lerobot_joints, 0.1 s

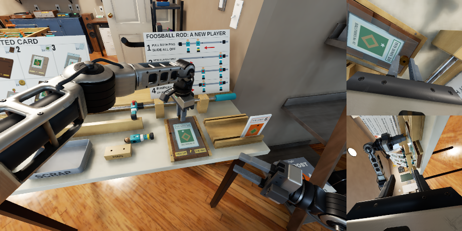R joints 71 75 -125 117 -133 -40 98, 353 -157 82, 47 88 -4, -7 -1 -100, 50. L joints 87 1 -104 42 -82 78 163, 574 36 46, 0 0 -100, 85 53 0, 25. Torso joints 420. Base. Head 7 42. Camera 123 11 459, 73 10 -67, 13 -99 0
{"right_j1.pos": 71.1, "right_j2.pos": 75.4, "right_j3.pos": -124.6, "right_j4.pos": 117.2, "right_j5.pos": -133.2, "right_j6.pos": -39.7, "right_j7.pos": 98.3, "right_grip.pos": 45, "left_j1.pos": 86.5, "left_j2.pos": 0.6, "left_j3.pos": -103.6, "left_j4.pos": 42.0, "left_j5.pos": -82.4, "left_j6.pos": 78.3, "left_j7.pos": 163.4, "left_grip.pos": 22, "t1.pos": 419.6, "forward.pos": 0.0, "left.pos": 0.0, "turn_left.pos": 0.0, "pan.pos": 7.5, "tilt.pos": 42.3}

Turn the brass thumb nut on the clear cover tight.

{"right_j1.pos": 71.1, "right_j2.pos": 75.4, "right_j3.pos": -124.6, "right_j4.pos": 117.2, "right_j5.pos": -133.2, "right_j6.pos": -39.7, "right_j7.pos": 98.3, "right_grip.pos": 45, "left_j1.pos": 86.3, "left_j2.pos": 0.8, "left_j3.pos": -102.9, "left_j4.pos": 42.2, "left_j5.pos": -83.1, "left_j6.pos": 78.5, "left_j7.pos": 141.5, "left_grip.pos": 11, "t1.pos": 419.6, "forward.pos": 0.0, "left.pos": 0.0, "turn_left.pos": 0.0, "pan.pos": 7.5, "tilt.pos": 42.3}
